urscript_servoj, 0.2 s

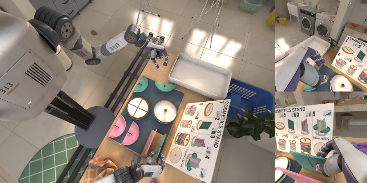R joints 48 26 -73 75 45 -22 70, 635 3 161, 1 71 -70, 100 -1 0, 17, tips 15 31 124, 24 63 125, 7 62 125, -10 40 66, -21 39 60. L joints -8 17 37 127 37 -73 47, 464 421 312, 54 -46 -70, -65 -76 0, 30, tips 15 -24 124, 24 -69 125, 6 -69 125, -10 -40 66, -21 -39 60. Torso joints 875. Camera 550 -33 922, -20 37 -91, 90 44 -1
servoj([0.8310, 0.4622, -1.2671, 1.3116, 0.7915, -0.3822, 1.2199]) # right
rq_move(210) # right
set_thumb([0.015, 0.031, 0.124]) # right
set_index([0.024, 0.063, 0.125]) # right
set_middle([0.007, 0.062, 0.125]) # right
set_ring([-0.010, 0.040, 0.066]) # right
set_little([-0.021, 0.039, 0.060]) # right
servoj([-0.1469, 0.3048, 0.6447, 2.2144, 0.6465, -1.2819, 0.8267]) # left
rq_move(175) # left
set_thumb([0.015, -0.024, 0.124]) # left
set_index([0.024, -0.069, 0.125]) # left
set_middle([0.006, -0.069, 0.125]) # left
set_ring([-0.010, -0.040, 0.066]) # left
set_little([-0.021, -0.039, 0.060]) # left
set_torso([0.875])

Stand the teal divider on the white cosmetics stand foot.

servoj([0.8306, 0.4624, -1.2662, 1.3122, 0.7908, -0.3830, 1.2207]) # right
rq_move(234) # right
set_thumb([0.015, 0.036, 0.124]) # right
set_index([0.024, 0.058, 0.125]) # right
set_middle([0.007, 0.057, 0.125]) # right
set_ring([-0.010, 0.041, 0.066]) # right
rq_move(174) # left
set_index([0.024, -0.070, 0.125]) # left
set_ring([-0.010, -0.041, 0.065]) # left
